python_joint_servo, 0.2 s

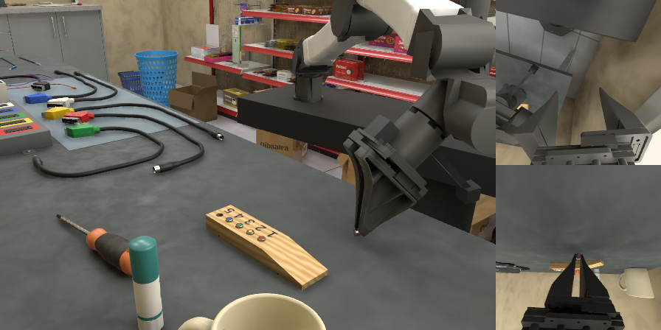R joints 55 67 39 72 134 90, 429 76 22, 58 -39 -72, 57 82 2, 8. L joints -4 -10 108 77 89 13, 263 301 197, 8 -2 -100, -29 96 -4, 75. Camera 900 324 317, -66 -65 -38, -70 72 0
right.servo_j([0.959, 1.177, 0.684, 1.260, 2.336, 1.568])
right.gripper.move(0.008)
left.servo_j([-0.074, -0.174, 1.892, 1.343, 1.548, 0.224])
left.gripper.move(0.075)

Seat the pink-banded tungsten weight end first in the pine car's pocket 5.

right.servo_j([0.893, 1.164, 0.619, 1.340, 2.216, 1.606])
right.gripper.move(0.005)
